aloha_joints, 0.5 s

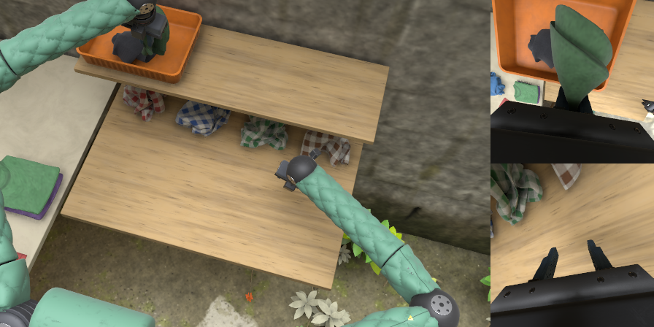R joints 80 56 -88 112 73 -69 69, 773 -242 99, 28 17 -94, -16 -96 -22, 56. L joints 118 36 -98 84 100 -100 43, 876 215 500, 14 12 -98, -4 -99 -13, 11. Torso joints 648. Base. Camera -19 -317 1705, 45 12 -89, 28 -96 1
[2.052, 0.629, -1.710, 1.459, 1.746, -1.742, 0.758, 0.10, 1.391, 0.979, -1.532, 1.960, 1.276, -1.197, 1.209, 0.51, 0.648, 0.000, 0.000, 0.000]

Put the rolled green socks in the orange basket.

[1.999, 0.613, -1.714, 1.406, 1.714, -1.703, 0.771, 0.06, 1.418, 0.958, -1.588, 1.954, 1.043, -1.239, 1.088, 0.54, 0.648, 0.000, 0.000, 0.000]
